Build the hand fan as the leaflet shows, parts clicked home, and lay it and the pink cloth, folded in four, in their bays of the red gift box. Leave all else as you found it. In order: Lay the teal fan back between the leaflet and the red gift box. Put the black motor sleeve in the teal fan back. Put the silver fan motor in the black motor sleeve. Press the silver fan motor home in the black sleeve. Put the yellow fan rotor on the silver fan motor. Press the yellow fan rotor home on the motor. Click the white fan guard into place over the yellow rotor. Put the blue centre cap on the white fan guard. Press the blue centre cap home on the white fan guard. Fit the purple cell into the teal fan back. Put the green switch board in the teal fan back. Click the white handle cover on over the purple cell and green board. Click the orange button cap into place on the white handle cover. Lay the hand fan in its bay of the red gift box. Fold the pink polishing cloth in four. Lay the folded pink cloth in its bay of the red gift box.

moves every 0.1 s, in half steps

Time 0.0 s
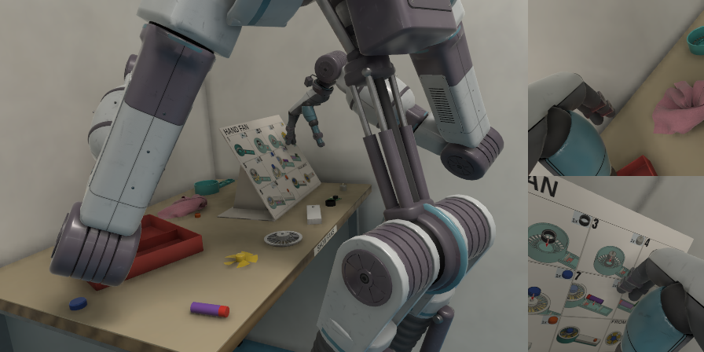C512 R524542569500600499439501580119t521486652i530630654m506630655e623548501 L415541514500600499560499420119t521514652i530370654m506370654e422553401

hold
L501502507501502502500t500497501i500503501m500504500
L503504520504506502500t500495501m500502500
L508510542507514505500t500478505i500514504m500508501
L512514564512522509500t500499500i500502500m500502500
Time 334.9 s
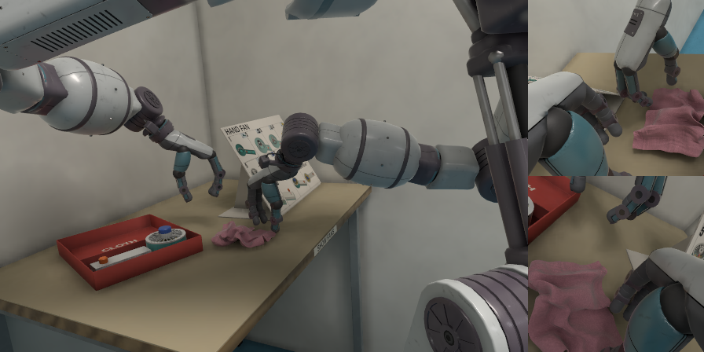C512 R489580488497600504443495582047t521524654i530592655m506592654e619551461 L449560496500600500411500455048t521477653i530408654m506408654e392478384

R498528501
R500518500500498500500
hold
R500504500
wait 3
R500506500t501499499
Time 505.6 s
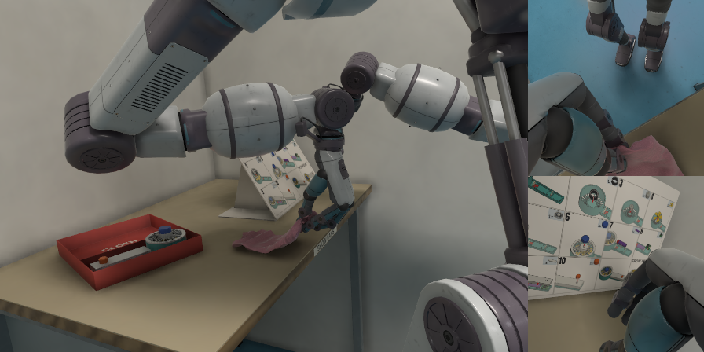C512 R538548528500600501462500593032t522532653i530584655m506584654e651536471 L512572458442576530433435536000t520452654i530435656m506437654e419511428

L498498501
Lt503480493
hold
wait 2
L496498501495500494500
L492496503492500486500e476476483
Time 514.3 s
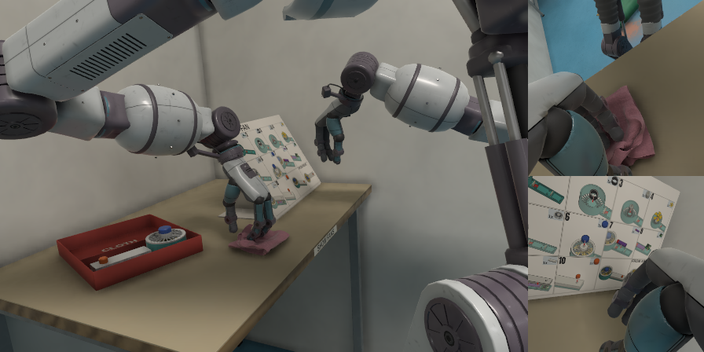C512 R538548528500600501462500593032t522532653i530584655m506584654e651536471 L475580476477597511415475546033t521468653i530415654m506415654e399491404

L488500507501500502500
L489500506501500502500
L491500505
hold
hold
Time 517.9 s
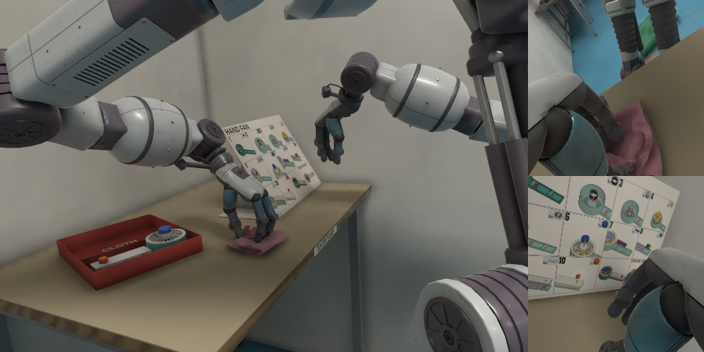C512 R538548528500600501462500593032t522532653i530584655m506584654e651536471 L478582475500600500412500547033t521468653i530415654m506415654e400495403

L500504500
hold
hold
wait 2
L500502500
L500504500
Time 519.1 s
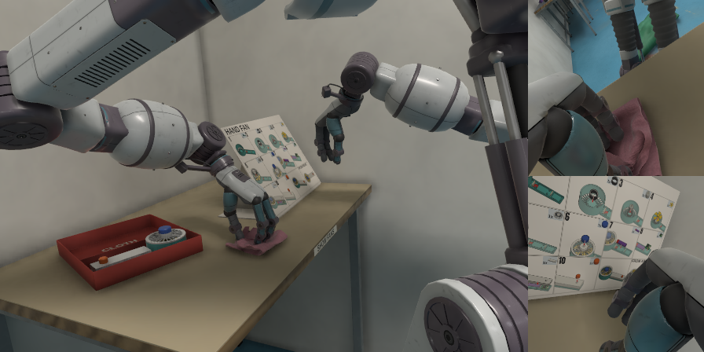C512 R538548528500600501462500593032t522532653i530584655m506584654e651536471 L478584475500600500412500547032t521468653i530415654m506415654e401495403

L500504500
L503504498
L508504497
L512504493
L515504490
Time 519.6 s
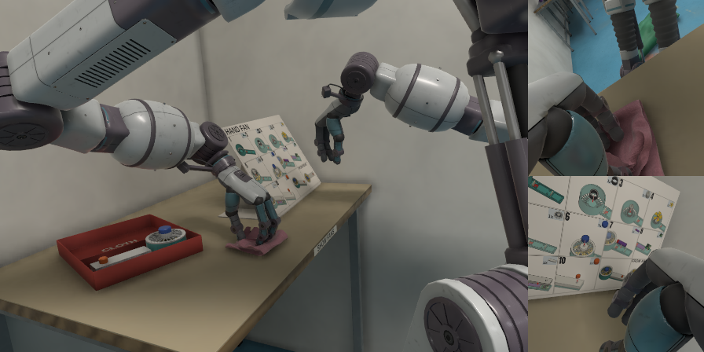C512 R538548528500600500462500593032t522532653i530584655m506584654e651536471 L480584474500600500412500547034t521470653i530415654m506416654e401495403

L520504490
L523502487t500499501
L524502486i499500501
L523504487499500498500t500498500
L517504492t501496499
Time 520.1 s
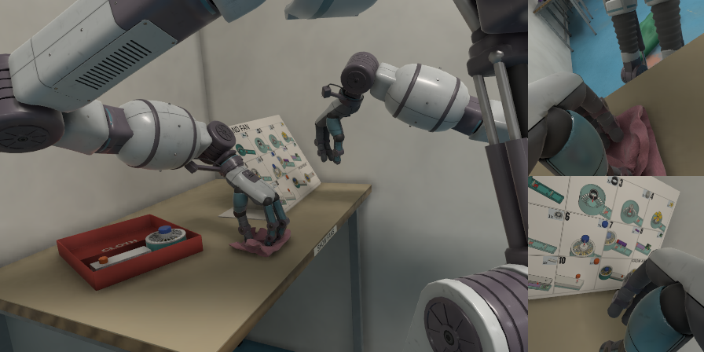C512 R538548528500600501462500593032t522532653i530584655m506584654e651536471 L485584471499600500412500547035t521472654i529416655m506416654e401496403

Li500499500
Lt501496499
Lt501497500i501498500
L502504499
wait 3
L500502500
L496502501
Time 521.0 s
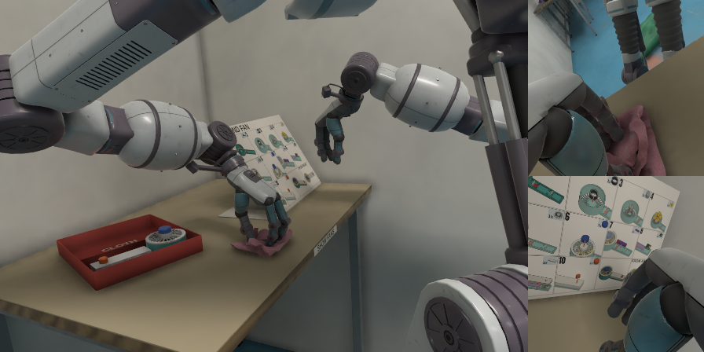C512 R538548528500600501462500593032t522532653i530584655m506584654e651536471 L485584471500600500412500547033t521469654i530415655m506415654e401497403

L491504505
L485504507t500499499
L482502509
L480502510t500502500
L480504510t500502500i500501499
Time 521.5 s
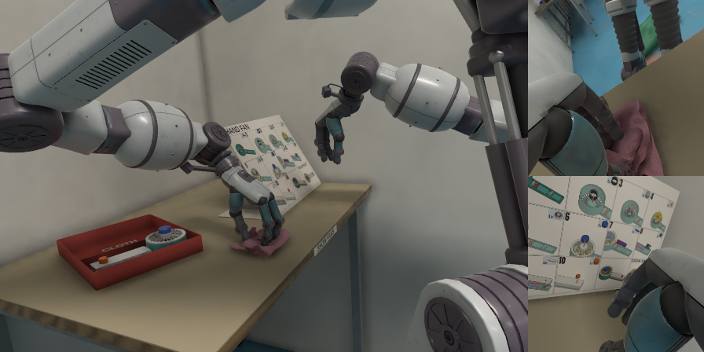C512 R538548528500600501462500593032t522532653i530584655m506584654e651536471 L481584473500600500412501547031t522466653i530414655m506415654e401496403

L482504509t500502500
L487502505
Lt500503501i499501500
L498502501t500499500m500501500
Lt501493499i500504499m500502499
Lt501489498i500507499m500504499
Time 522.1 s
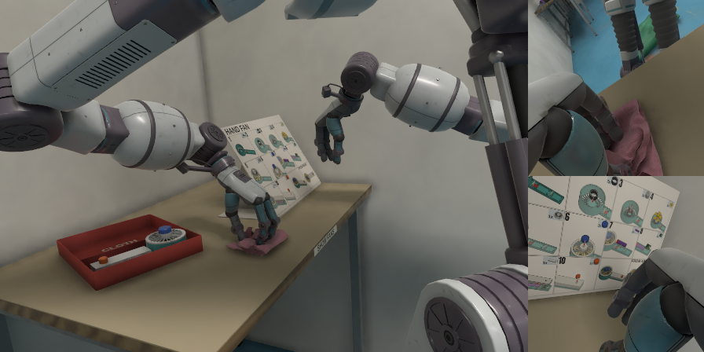C512 R538548528500600501462500593032t522532653i530584655m506584654e651536471 L479584474500600499412500547029t522466652i529416654m506416654e401496403

Lt500493498i500505499
Lt500498500i500501500
Lt500502501
Lt500503502i500499501m500500501
Lt500503501i500499501
hold
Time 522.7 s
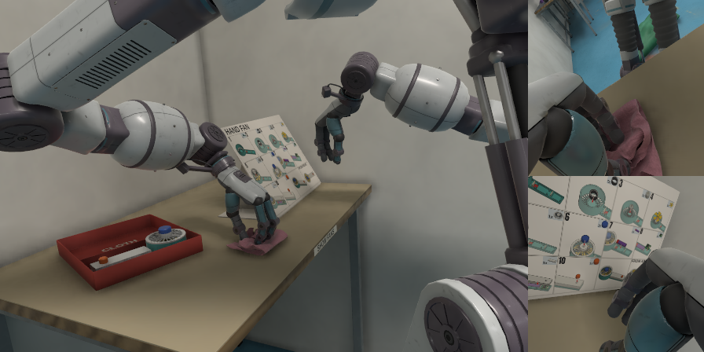C512 R538548528500600501462500593032t522532653i530584655m506584654e651536471 L479584474500600500412500547022t522461652i530419654m506419654e401496403

L498502501m500501500
Lt500503500i500498500m500499500
L497502502t500504500m500498500
L494502502t500508501i500494501m500494501
L492502503t500506501i500497501m500497501
L492502503t500509501i500494500m500494500
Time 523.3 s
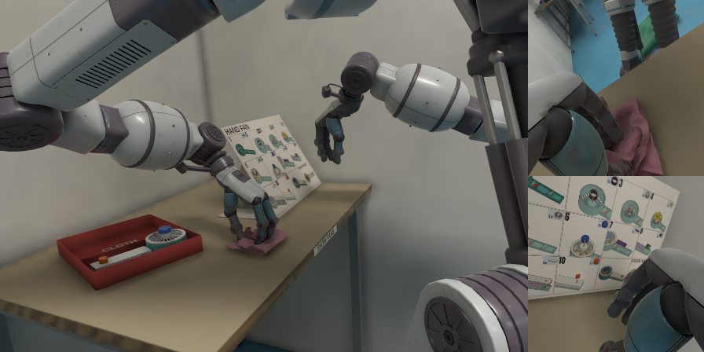C512 R538548528500600501462500593032t522532653i530584655m506584654e651536471 L478584475500600500412500547030t522467653i530416655m506416655e401496403

L492502503t500506501i500497500m500497500
L492500503t500509501i501494500m500494500
L495494504t500506500i501496500m500496500
L497486502i501494500m500493500
L498474501t500504500i500493500m500493500
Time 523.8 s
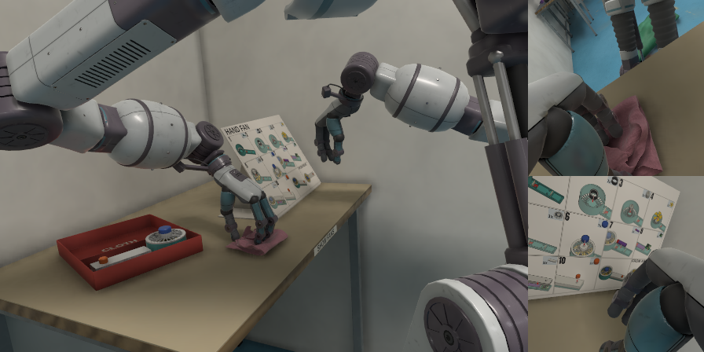C512 R538548528500600500462500593032t522532653i530584655m506584654e651536471 L477583475500600499412500547047t521476653i530408654m506408654e401495402

L498462501t500503500i499496500m500496500
L500458500
L507466499502500506500m500501500
L519474498506500511500
L530472499509500518500
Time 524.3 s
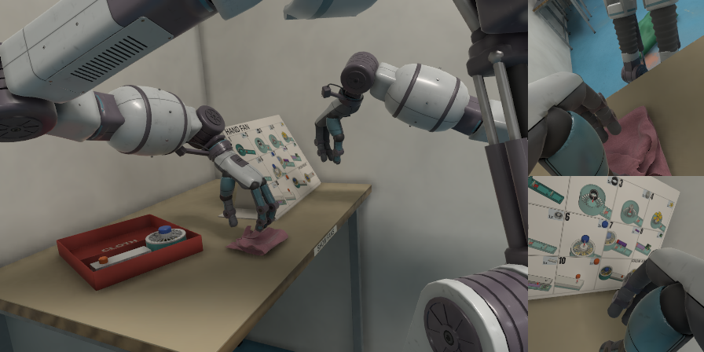C512 R538548528500600501462500593032t522532653i530584655m506584654e651536471 L477575475497600501412497547054t521479653i530404654m506404654e399492402

L539464498511500524500
L544460498514500527500
L542462498515500526500
L530468499512500521500e505492529
L520478500508500514500
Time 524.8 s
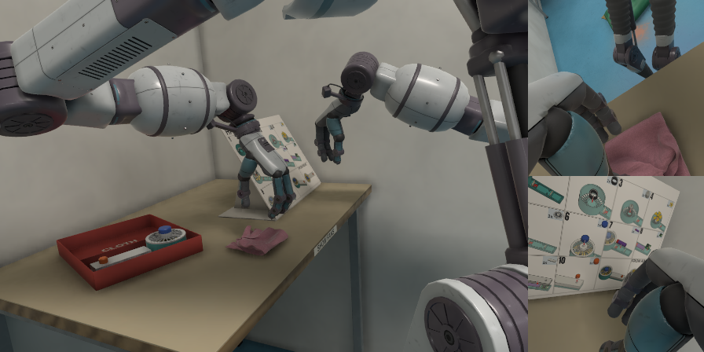C512 R538548528500600501462500593032t522532653i530584655m506584654e651536471 L487565476475596513415472545054t521479653i529404654m506405654e400491409

L510490500
hold
hold
hold
L502504496496500495500t500498500i500502500m500502500
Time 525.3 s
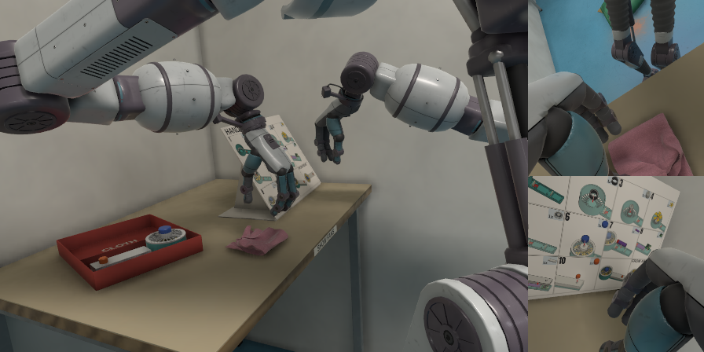C512 R538548528500600501462500593032t522532653i530584655m506584654e651536471 L488564476473595515416469544054t521479653i529404654m506405654e401490410

L505510491494500489500t500494500i500505500m500506500
L506520482491500482500t500491500i500508500m500509500
L509526475486500476500t500494500i500510500m500505500
L512532473485500471500t500496500i500505500m500505500
L511532476485500471500t500496500i500504500m500504500
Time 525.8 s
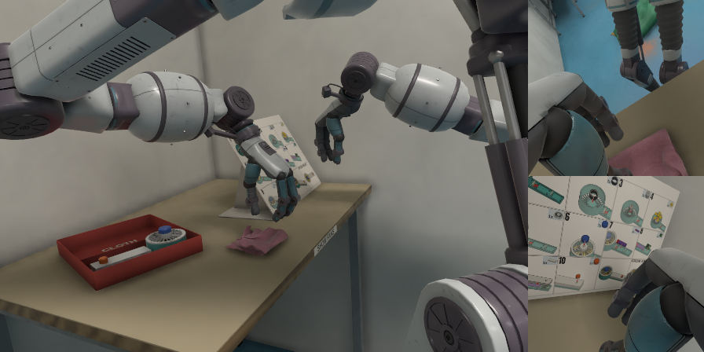C512 R538548528500600501462500593032t522532653i530584655m506584654e651536471 L490568471486599507413485546037t521471653i529414655m506413654e400492405

L510532480488500479500t500499500i500501500m500501500
L506530485492500486500t500494498i500505499m500502499
L502530493t500499500i501500500m500501500
L500528497t500495499i500502500m500502500
L500528500t501492498i500504499m500503499
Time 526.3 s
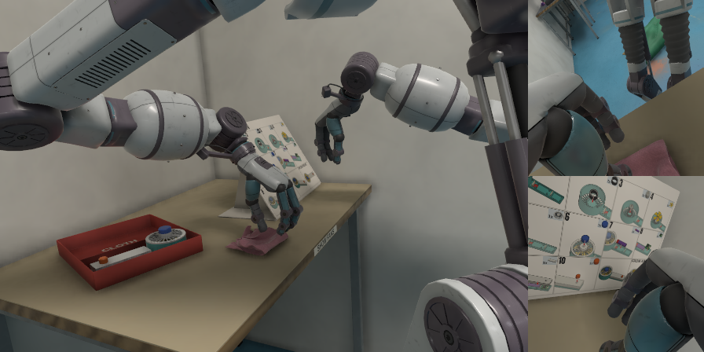C512 R538548528500600501462500593032t522532653i530584655m506584654e651536471 L492576467500600499412500547029t522467653i530417654m506417654e401496403

L500526500t500501500i500499500m500501500
L500524500m500499500
L500518500m500498501
L500516500
L500514500
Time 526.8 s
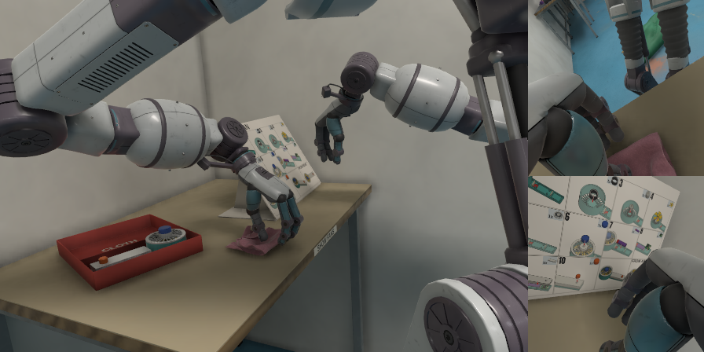C512 R538548528500600501462500593032t522532653i530584655m506584654e651536471 L492582467500600499412500547030t521467653i530417654m506417654e402498403

L500510500
L500506500
hold
hold
hold
L500500500500500497500
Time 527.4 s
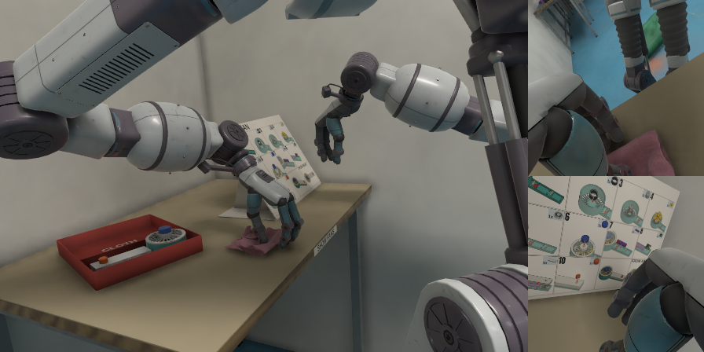C512 R538548528500600501462500593032t522532653i530584655m506584654e651536471 L492584467500600499412500547030t521467653i530417654m506416655e402499403

L498502501498500494500
L498504501495500491500
L498504501495500491500
L498506501497500492500
L500506500t499500501
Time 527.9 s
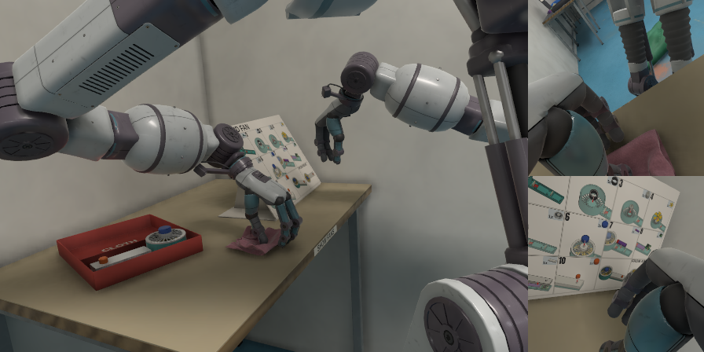C512 R538548528500600501462500593032t522532653i530584655m506584654e651536471 L492584467506600497412507547030t522467653i530417654m506416655e402499402

hold
L502504499
hold
Lt499501500
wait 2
L502506499500500503500
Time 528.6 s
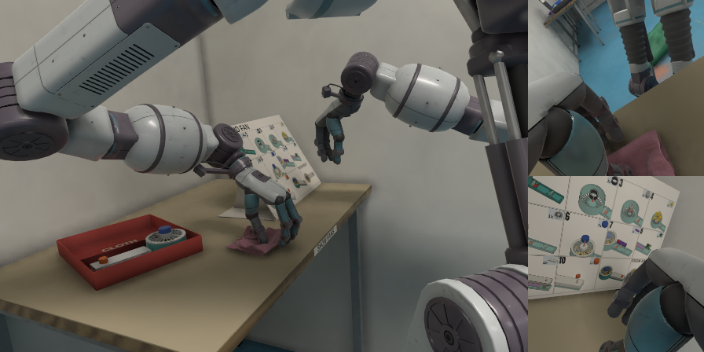C512 R538548528500600501462500593032t522532653i530584655m506584654e651536471 L492583467506600497412507546030t522468653i530417654m506416655e402499402

L502506499503500508500t498500500
L502506499506500511500
L502504499505500509500t499498500m500502500
L500504500502500506500t500499500i500499500m500501500
L497502502t501495499i500502500m500502499
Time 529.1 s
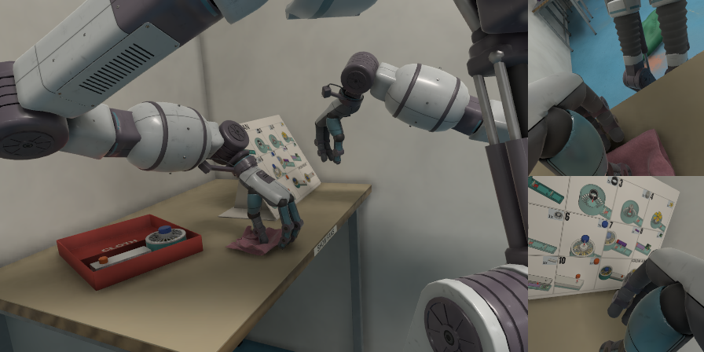C512 R538548528500600501462500593032t522532653i530584655m506584654e651536471 L492584467499600500412499547029t521466653i530416654m506418655e402499403

L495502504t500499500i500500501m500501500
L494502502t500496500i500504500m500505500
L494500502i500505500
L494502502t500497500i500506500m500505500
L495502504t500497500i500505500m500505500
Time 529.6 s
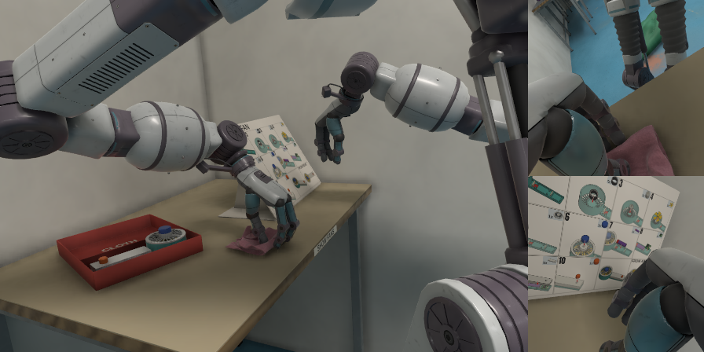C512 R538548528500600501462500593032t522532653i530584655m506584654e651536471 L491584468499600500412499547017t522460653i530422655m506424654e402499403

L495502504t500497500i500505500m500505500
L494502502i500506500m500505500
L494502502t499497500
hold
Lt500497499i500504498m500502499
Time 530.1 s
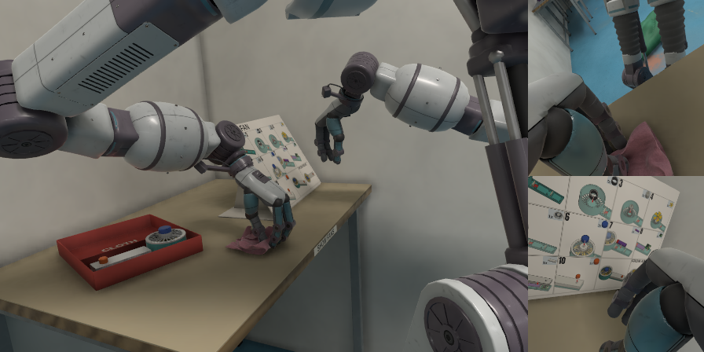C512 R538548528500600501462500593032t522532653i530584655m506584654e651536471 L490584468499600500412499547007t522456653i530429655m506429655e402499403

Lt501490497i500509497m500505498
Lt502484494i500512495m500507497
hold
Lt501488496i499509497
L498500501
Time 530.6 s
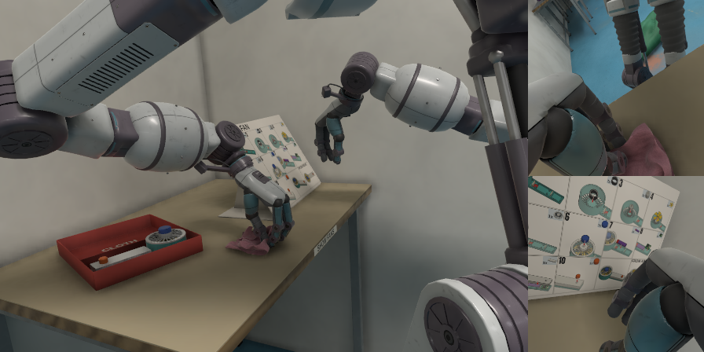C512 R538548528500600501462500593032t522532653i530584655m506584654e651536471 L490584469499600500412499547000t522451651i530432653m506434652e402499403

hold
Lt502487496i500510496m500503499
hold
hold
Li499511496
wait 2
L500500500
